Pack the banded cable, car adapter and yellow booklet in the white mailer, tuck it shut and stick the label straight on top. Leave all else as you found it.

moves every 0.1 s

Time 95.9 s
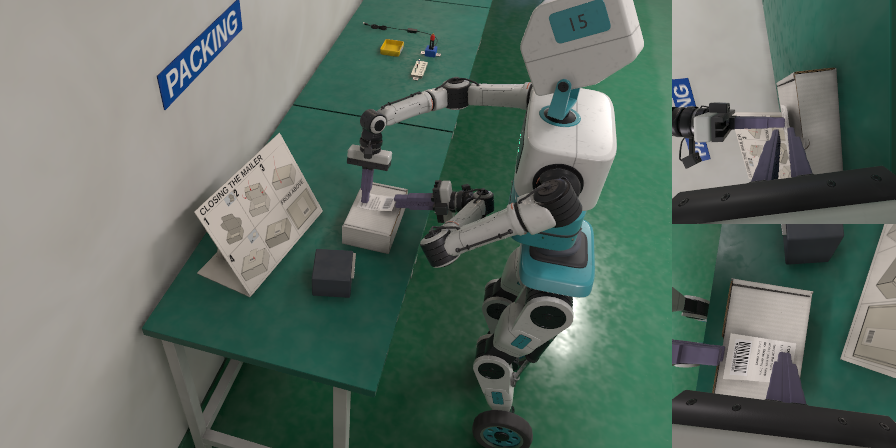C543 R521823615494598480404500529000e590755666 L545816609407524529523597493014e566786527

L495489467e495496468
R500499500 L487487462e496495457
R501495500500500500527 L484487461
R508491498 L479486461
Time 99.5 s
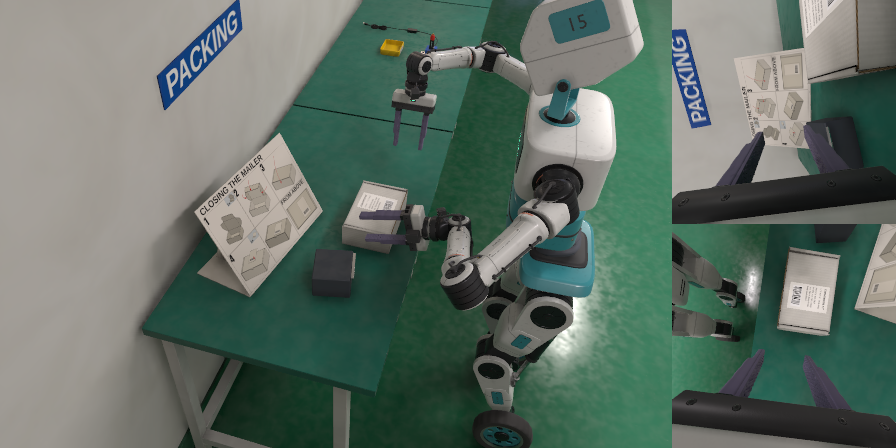C543 R555794650494598480404500529069e621742702 L518799561407524528523597493070e570759471

hold
hold
hold
hold
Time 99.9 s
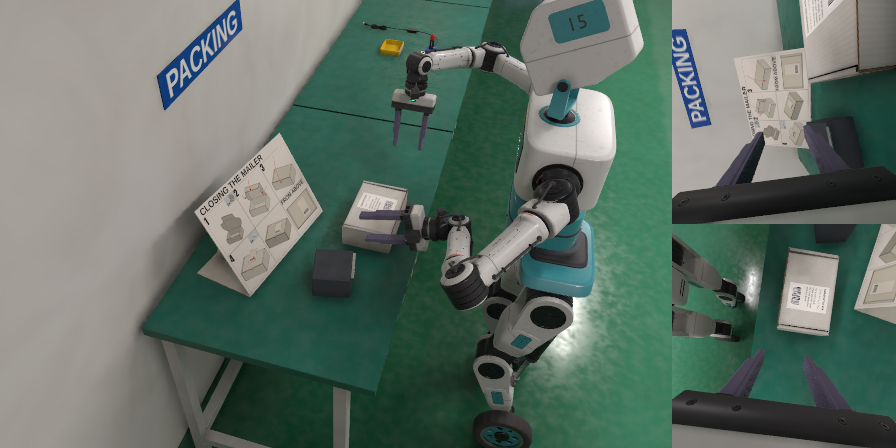C543 R555794650494598480404500529069e621743702 L517799561407524528523597493070e570759471

hold
hold
hold
hold
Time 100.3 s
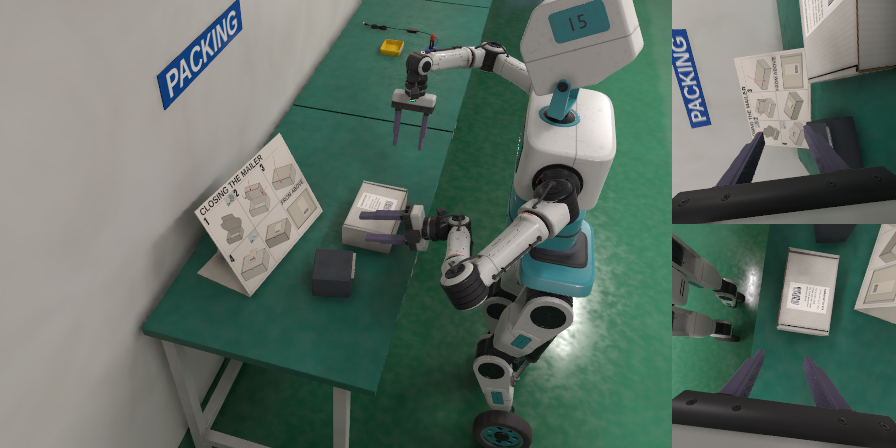C543 R555794650494598480404500529069e621743702 L517799561407524528523597493070e570759471

done
